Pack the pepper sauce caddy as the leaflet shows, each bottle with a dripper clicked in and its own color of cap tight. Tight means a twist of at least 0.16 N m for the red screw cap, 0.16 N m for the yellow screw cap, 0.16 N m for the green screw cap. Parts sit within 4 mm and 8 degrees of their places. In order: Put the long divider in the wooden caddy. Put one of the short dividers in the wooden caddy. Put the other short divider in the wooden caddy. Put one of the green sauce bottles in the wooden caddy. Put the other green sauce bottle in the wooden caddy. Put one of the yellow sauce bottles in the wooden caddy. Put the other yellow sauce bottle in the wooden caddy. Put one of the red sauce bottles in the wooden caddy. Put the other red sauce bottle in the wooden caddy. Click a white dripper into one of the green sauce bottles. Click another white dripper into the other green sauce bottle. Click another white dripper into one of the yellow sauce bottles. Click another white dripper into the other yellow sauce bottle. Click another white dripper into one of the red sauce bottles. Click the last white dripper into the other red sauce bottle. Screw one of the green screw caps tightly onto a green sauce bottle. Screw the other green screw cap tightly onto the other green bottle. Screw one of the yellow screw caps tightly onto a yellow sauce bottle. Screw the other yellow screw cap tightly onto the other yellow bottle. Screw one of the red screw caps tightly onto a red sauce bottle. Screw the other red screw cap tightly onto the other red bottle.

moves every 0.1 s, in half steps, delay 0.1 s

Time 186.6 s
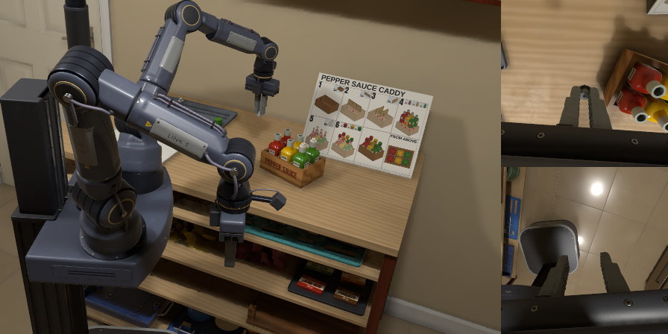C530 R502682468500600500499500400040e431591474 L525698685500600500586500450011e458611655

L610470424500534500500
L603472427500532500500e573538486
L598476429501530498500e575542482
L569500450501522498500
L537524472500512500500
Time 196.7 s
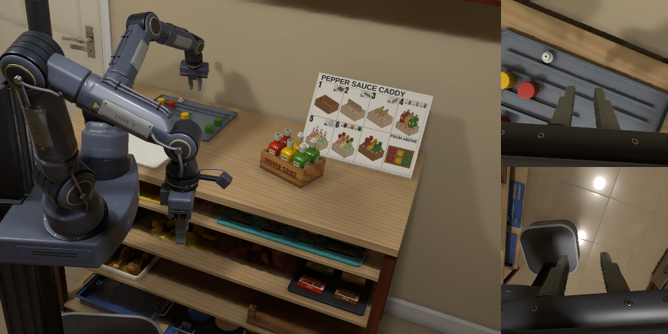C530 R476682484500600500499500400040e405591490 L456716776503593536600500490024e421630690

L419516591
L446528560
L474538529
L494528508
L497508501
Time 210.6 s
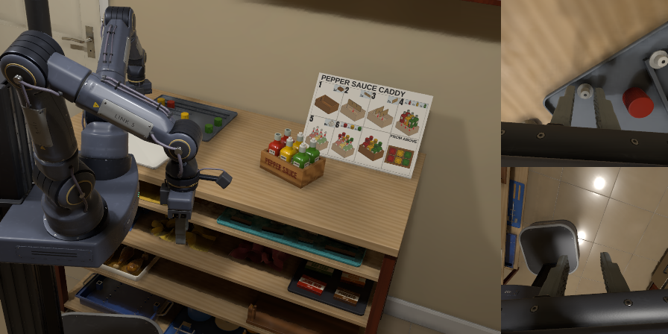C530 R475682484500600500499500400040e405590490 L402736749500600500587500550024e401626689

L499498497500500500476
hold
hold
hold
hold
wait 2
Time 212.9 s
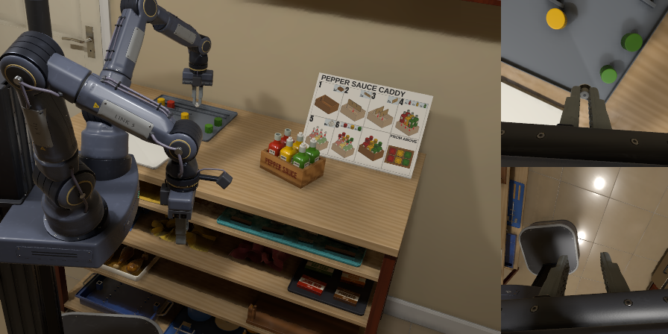C530 R476682484500600500499500400040e405591490 L467709723499600500600501497010e421610674

L615472436501528498500e542514497
L614472433498528499500
L615470431498530499500
L610470431500530500500
L612470428501530498500
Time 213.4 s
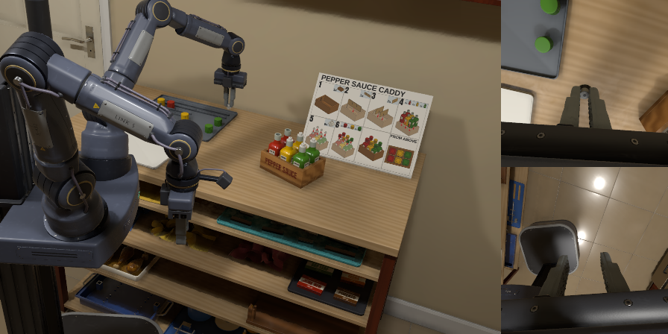C530 R476682484500600500499500400040e405591489 L497702706500600500596500471010e433613672

L610472427501530498500
L606472427500528500500
L605472424500528500500
L606472422501530498500
L603472423501530498500
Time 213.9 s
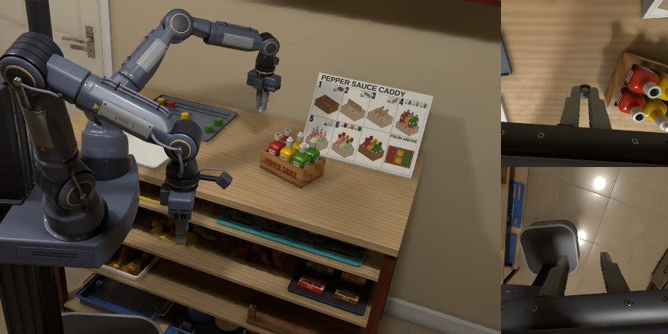C530 R476682484500600500499500400040e404591489 L526695687500600500585500447010e452621666

L598476425500528500500
L566500447500518500500
L535524471501510498500
L514522491501504498500
hold
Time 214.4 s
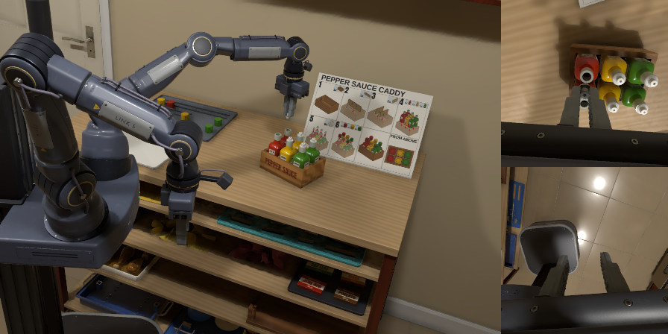C530 R476682484500600500499500400040e404591489 L547693672500600500572500431010e470634655

hold
hold
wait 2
L495500502
L494500503
hold
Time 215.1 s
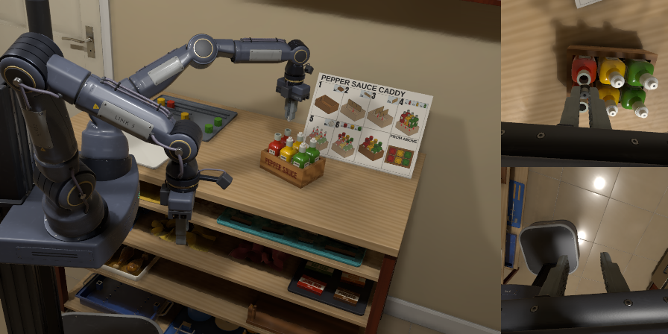C530 R476682484500600500499500400040e404591489 L547695672500600500572500431010e470635655

hold
hold
L498518499
L498538499
L496546498
L496536498
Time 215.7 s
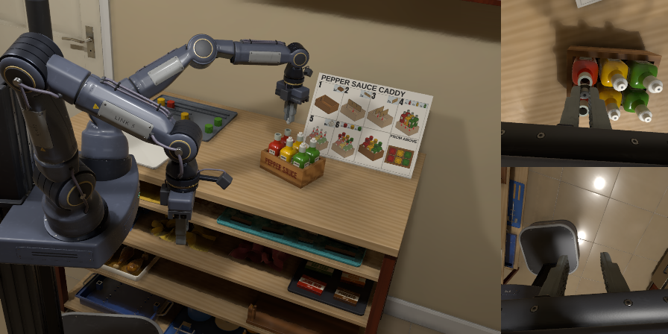C530 R476682484500600500499500400040e404591489 L547699672500600500572500431010e470636656

L496528498
L498524499e502514510
L497524501
L497526501
L497526501
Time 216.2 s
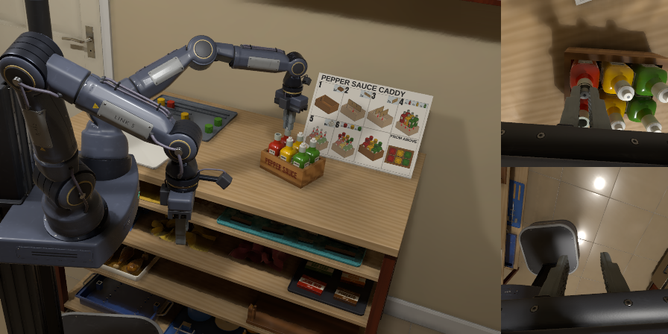C530 R475682484500600500499500400040e405591489 L547705672501600500572500431010e470637658

hold
L497516501
L497508501
L497500501
L497494501
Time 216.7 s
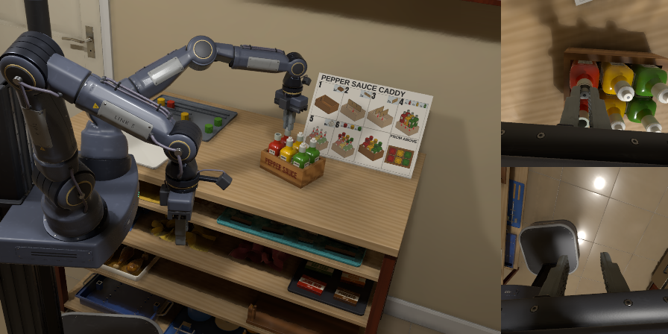C530 R476682484500600500499500400040e405591490 L547705672501600500572500431010e470638658

hold
L496494500
hold
hold
hold
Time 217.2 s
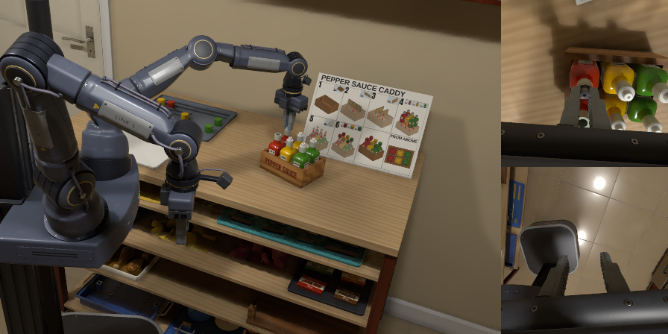C530 R476682484500600500499500400040e404591489 L547705672500600500572500431010e470637658

L498498499
L498500499500500500514
hold
hold
hold
hold
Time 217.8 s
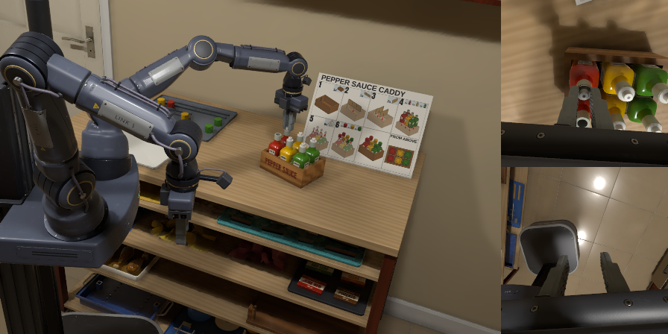C530 R476682484500600500499500400040e404591489 L547705672500600500572500431021e470637658

L498500499
hold
hold
hold
L495470502
L486446510
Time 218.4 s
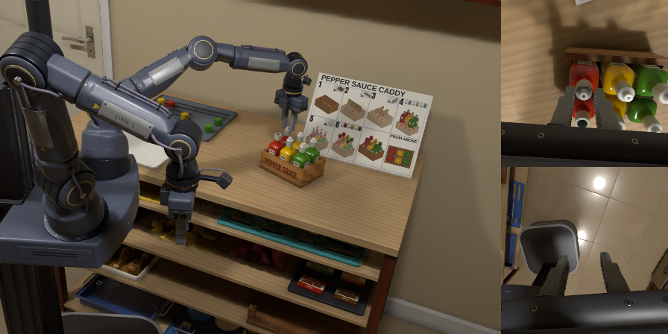C530 R476682484500600500499500400040e404591489 L547705672500600500572500431024e470638658

L455456542500492500500
L422488572500484500500
L405506592500480500500
L400512597500480500500
L398516596499482502500
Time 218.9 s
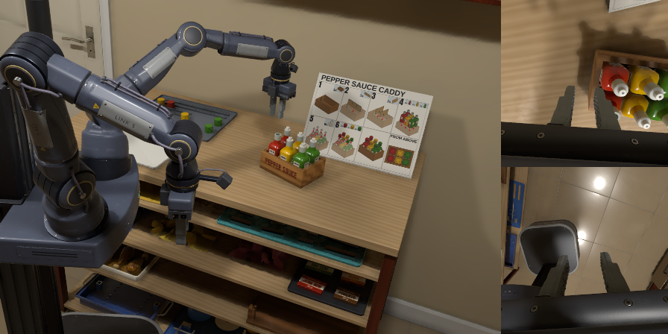C530 R476682484500600500499500400040e404591489 L534699685500600500578500437024e459628665

L399516590499482502500
L396516590500480500500
L397514589500480500500e435486534
L396514588500482500500
L394516587500482500500
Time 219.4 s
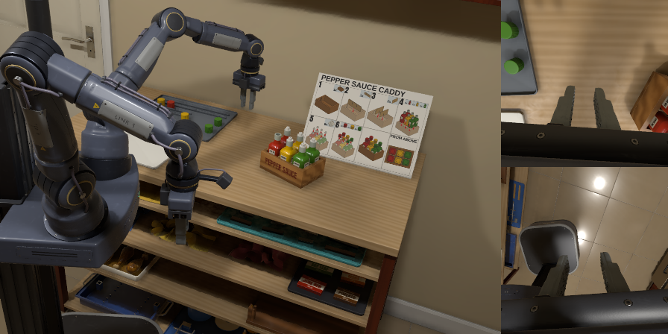C530 R476682484500600500499500400040e405591489 L509703709500600500588500452024e441621675

L392514586500482500500
L392514581500480500500
L390514580500480500500
L390516578500482500500
L387516579500482500500
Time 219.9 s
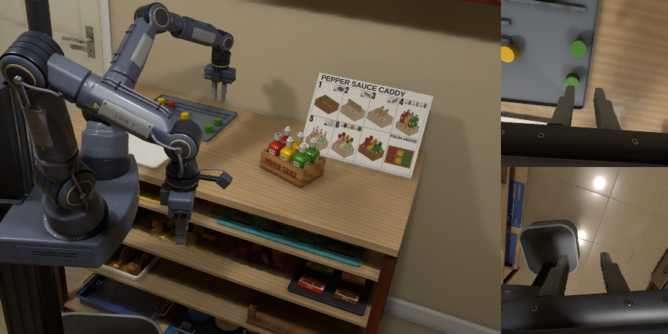C530 R476682484500600500499500400040e405591490 L482708731500600500594500467024e428620681

L391514574500482500500
L384514575502480501500
L385514573502482501500e457526527
L384514571500482500500e455532531
L380516570500480500500e457538531
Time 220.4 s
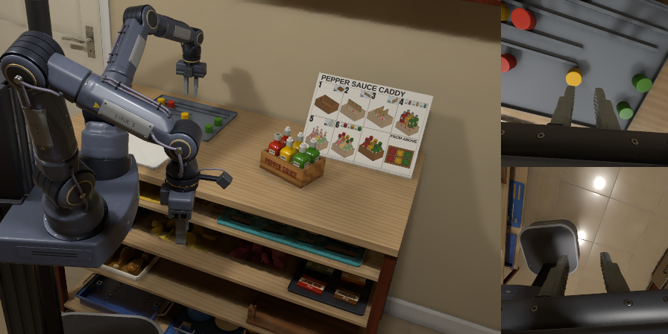C530 R476682484500600500499500400040e405591490 L453712751500600500599500483024e418624687

L383514568500480500500
L380516566502480501500
L384520563502482501500
L396526556500484500500
L429540537500488500500
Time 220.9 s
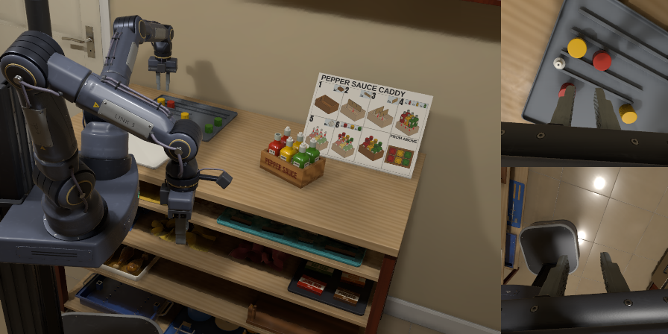C530 R475682484500600500499500400040e405591490 L423716768500600500600500500024e407636695

L469548516
L495534502
L498512499
hold
hold
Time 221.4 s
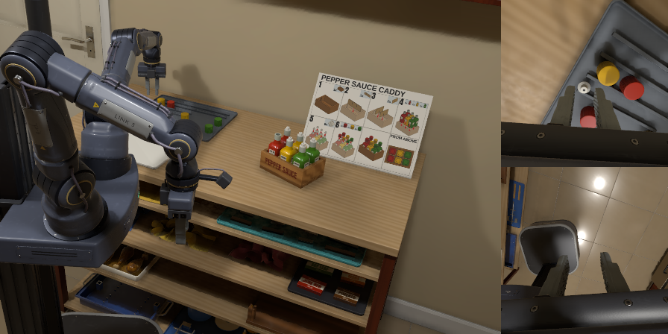C530 R475682484500600500499500400040e405591490 L413725774500600500600500505024e404646699

hold
hold
L502498496
hold
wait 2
L498516486
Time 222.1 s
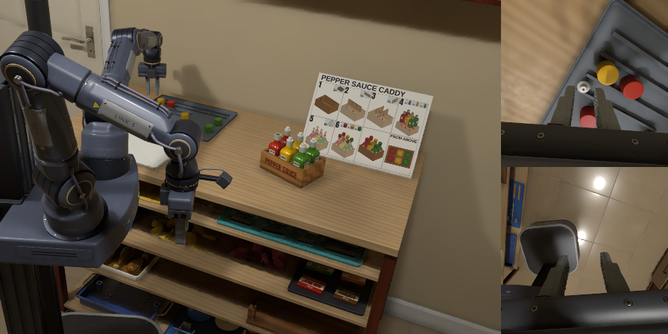C530 R475682484500600500499500400040e405591490 L414725774500600500600500505024e404646698

L500536475
L500548478
L500544491
L499530497
L498512499
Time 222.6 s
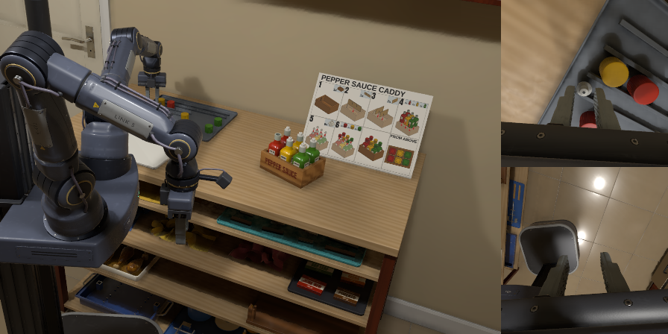C530 R475682484500600500499500400040e405591490 L414735770500600500600500505024e404646698

hold
L499498497500500500476
hold
hold
hold
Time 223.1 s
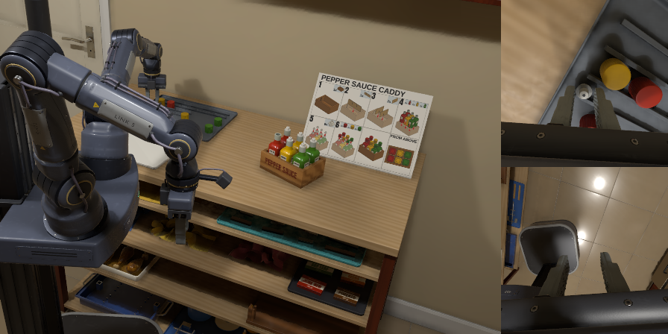C530 R475682484500600500499500400040e405591490 L414736770500600500600500505022e404647699

hold
hold
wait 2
L499468497
L505438494500502500500
L536426474500510500500
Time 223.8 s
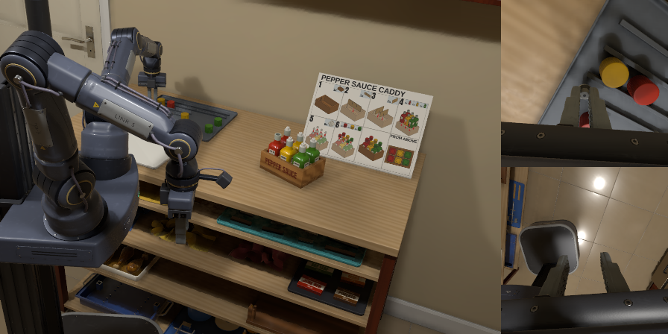C530 R475682485500600500499500400040e405591490 L414732770500600500600500505010e404646698

L574436448500520500500e518424469
L600450433500526500500
L608464428500528500500
L610470422500530500500
L608470423500530500500
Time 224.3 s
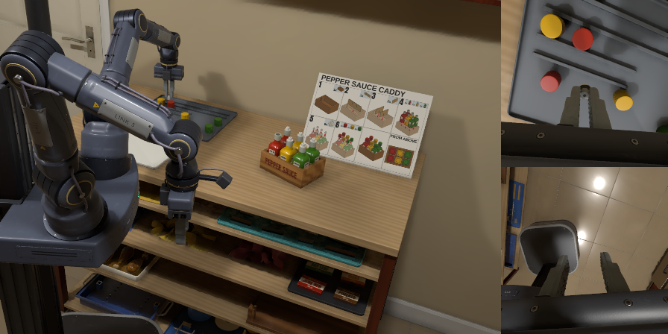C530 R476682484500600500499500400040e405590490 L435719757499600500599501486010e410628691

L610468420498530499500
L602472420498528499500
L604472417498528499500
L604470417500530500500e527478474
L601470415500530500500
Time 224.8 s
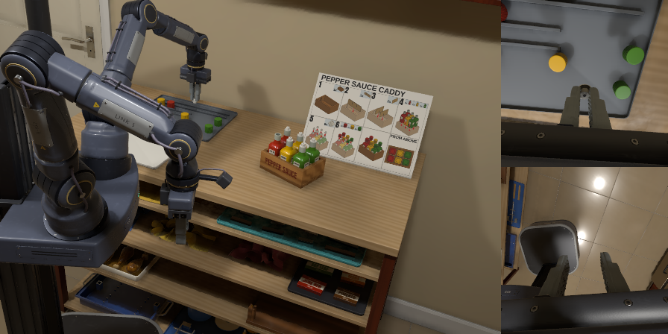C530 R476682484500600500499500400040e405590490 L463712736500600500592500460010e419618682

L599470414500528500500
L602470409499530497500
L599470410498530499500
L595470408500528500500
L595470408500528500500
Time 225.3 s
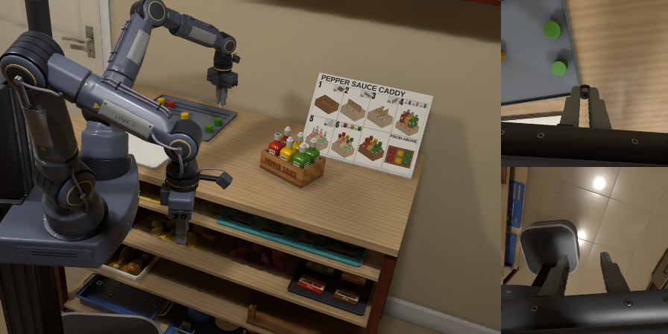C530 R476682484500600500499500400040e405591490 L489705714500600500578500438010e427614676

L595470405500530500500
L593470404498530499500e549512485
L590470405501530498500e549514483
L588472404501530498500
L588472401500530500500
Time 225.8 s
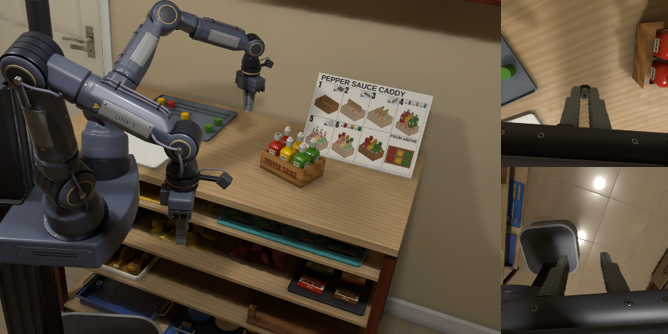C530 R476682484500600500499500400040e405591489 L514697689500600500559500419010e439616671

L587470399498530499500
L583470401500528500500
L578476407501526498500
L556500432501520498500
L530522464500512500500
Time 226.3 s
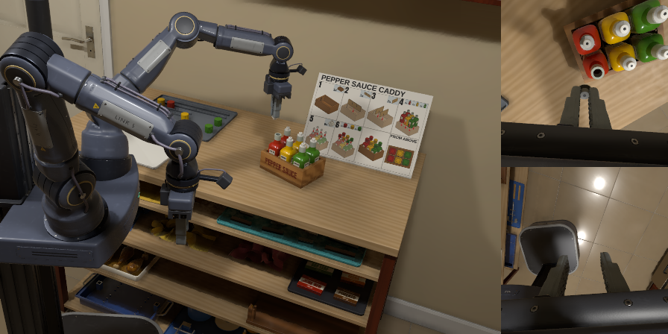C530 R476682484500600500499500400040e404591489 L536691664500600500537500407010e456622662

L509522487
hold
hold
L497498501
hold
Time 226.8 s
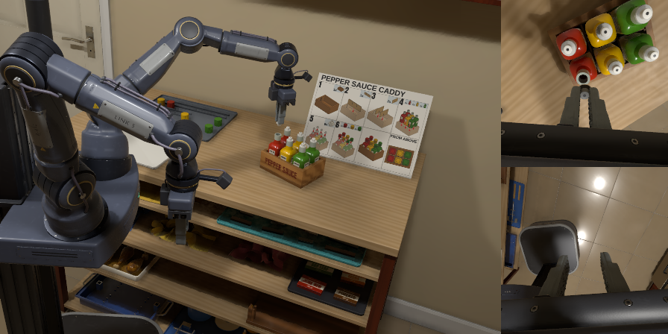C530 R476682484500600500499500400040e404591489 L538694662500600500534500406010e460624660

hold
L497500501
L496500503
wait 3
L497518501
L497538501
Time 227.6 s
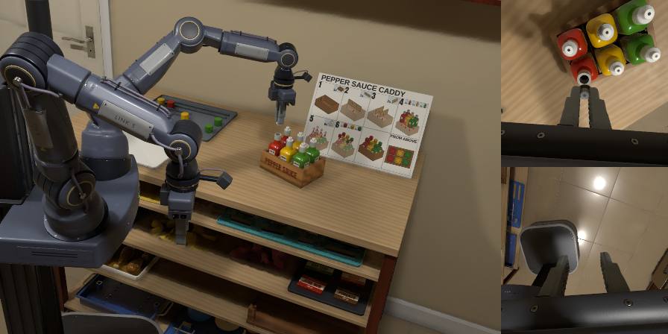C530 R476682484500600500499500400040e404591489 L538695662500600500534500406010e460624660

L497546501
L498536499
L498528499e503516511
L497526501e503514511
L497524501
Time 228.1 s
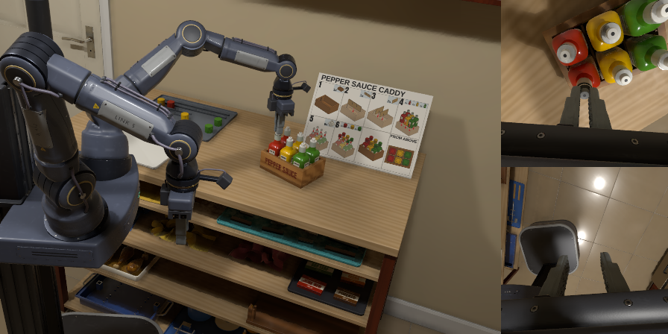C530 R476682484500600500499500400040e404591489 L538705662500600500534500406010e462628662

L498526499
L497526501500500500500
L497524501
L497518501
L497508501
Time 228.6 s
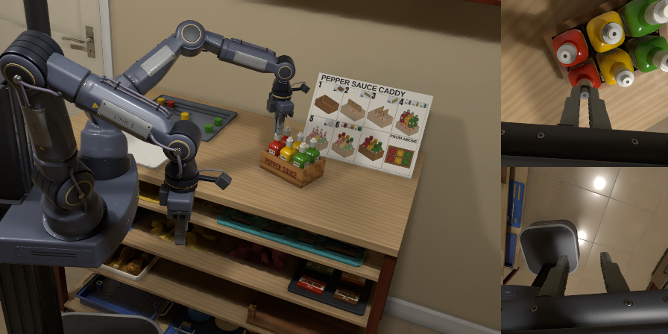C530 R475682484500600500499500400040e405590490 L538705662501600500534500406010e462628662

L497500501
L497494501
hold
hold
hold
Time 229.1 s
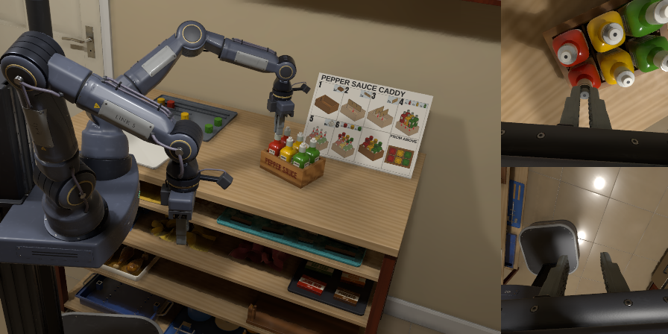C530 R476682484500600500499500400040e405591490 L538705662500600500534500406010e461628662

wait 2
L498498499
L498500499500500500514
hold
L498500499
hold
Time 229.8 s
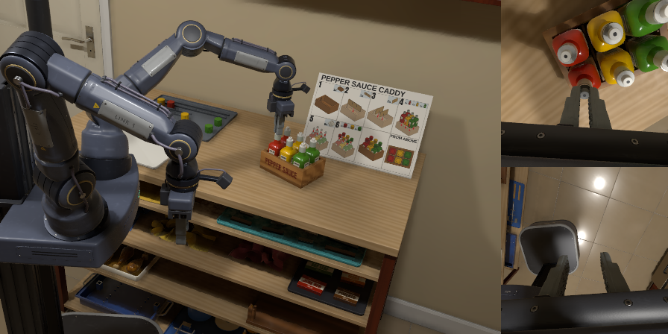C530 R476682484500600500499500400040e405591489 L538705662500600500534500406010e461628662

hold
hold
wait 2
L495470502
L490446506500496500503
L477454522501474498500
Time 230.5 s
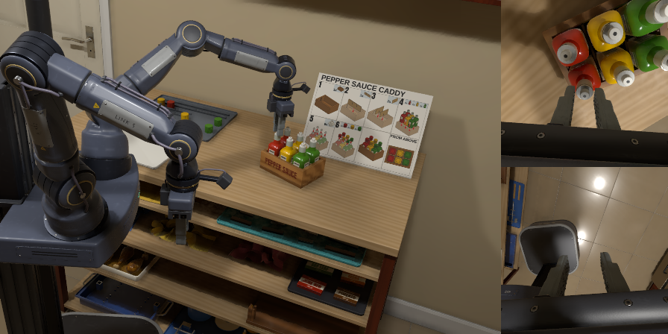C530 R476682484500600500499500400040e405591490 L538704662500600500534500406024e461627662

L464484535500450500505
L452504549500434500500
L450512553500430500507
L447514554500430500500
L448514552498432499500e466486518
